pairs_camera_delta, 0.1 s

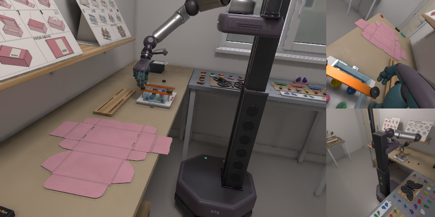R -110 -140 1269, -8 91 42, -31 38 -87, 48, tips 15 15 124, 24 78 125, 6 78 125, -10 40 66, -21 39 60. Base. Camera 1294, 7 -91 -42

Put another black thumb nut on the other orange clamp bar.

position x=+8 y=-22 z=+10 rotation rx=+0.7 ry=-9.1 rz=-4.3 grip=-1 thumb thumb_x=+0 thumb_y=+0 thumb_z=+0 index index_x=+0 index_y=+0 index_z=+0 middle middle_x=+0 middle_y=+0 middle_z=+0 ring ring_x=+0 ring_y=+0 ring_z=+0 little little_x=+1 little_y=+0 little_z=+0 | base forward=+0 left=+0 turn_left=+0.0
